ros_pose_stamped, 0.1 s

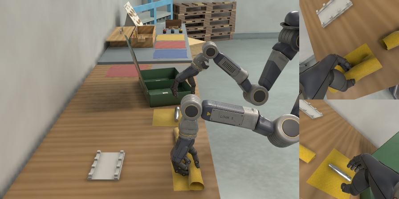R 575 -116 952, -1 0 -100, 100 0 -1, 50, tips 15 14 124, 21 79 126, 4 79 125, -12 80 122, -28 81 109. L 562 345 869, -51 -7 -86, -85 -11 51, 22, tips 15 -29 125, 24 -66 126, 6 -67 125, -10 -43 56, -22 -42 51. Base. Camera 621 1350 1542, 7 -92 -38, -100 -6 -4
right_pose: {position: {x: 0.5752, y: -0.1159, z: 0.9516}, orientation: {x: -0.708, y: -0.707, z: 0.002, w: 0.002}}
right_gripper: {position: 0.0499}
right_thumb: {thumb_x: 0.0153, thumb_y: 0.0145, thumb_z: 0.1243}
right_index: {index_x: 0.0212, index_y: 0.0793, index_z: 0.1258}
right_middle: {middle_x: 0.0039, middle_y: 0.0793, middle_z: 0.1254}
right_ring: {ring_x: -0.0121, ring_y: 0.0795, ring_z: 0.1217}
right_little: {little_x: -0.0278, little_y: 0.0814, little_z: 0.1094}
left_pose: {position: {x: 0.5616, y: 0.3448, z: 0.8686}, orientation: {x: 0.724, y: -0.637, z: -0.175, w: 0.200}}
left_gripper: {position: 0.0220}
left_thumb: {thumb_x: 0.0151, thumb_y: -0.0294, thumb_z: 0.1249}
left_index: {index_x: 0.0241, index_y: -0.0659, index_z: 0.1260}
left_middle: {middle_x: 0.0061, middle_y: -0.0669, middle_z: 0.1253}
left_ring: {ring_x: -0.0097, ring_y: -0.0428, ring_z: 0.0560}
left_little: {little_x: -0.0218, little_y: -0.0417, little_z: 0.0510}
base: {forward: 0.0000, left: 0.0000, turn_left: 0.000}

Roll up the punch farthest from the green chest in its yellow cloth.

right_pose: {position: {x: 0.5751, y: -0.1159, z: 0.9517}, orientation: {x: -0.708, y: -0.707, z: 0.001, w: 0.002}}
right_gripper: {position: 0.0500}
right_thumb: {thumb_x: 0.0154, thumb_y: 0.0148, thumb_z: 0.1243}
right_index: {index_x: 0.0211, index_y: 0.0794, index_z: 0.1257}
right_middle: {middle_x: 0.0040, middle_y: 0.0789, middle_z: 0.1254}
right_ring: {ring_x: -0.0121, ring_y: 0.0797, ring_z: 0.1217}
right_little: {little_x: -0.0269, little_y: 0.0814, little_z: 0.1092}
left_pose: {position: {x: 0.5536, y: 0.3450, z: 0.8694}, orientation: {x: 0.726, y: -0.638, z: -0.169, w: 0.193}}
left_gripper: {position: 0.0072}
left_thumb: {thumb_x: 0.0188, thumb_y: -0.0666, thumb_z: 0.1084}
left_index: {index_x: 0.0208, index_y: -0.0457, index_z: 0.1189}
left_middle: {middle_x: 0.0053, middle_y: -0.0492, middle_z: 0.1175}
left_ring: {ring_x: -0.0098, ring_y: -0.0430, ring_z: 0.0558}
left_little: {little_x: -0.0215, little_y: -0.0417, little_z: 0.0510}
base: {forward: 0.0001, left: 0.0000, turn_left: 0.000}
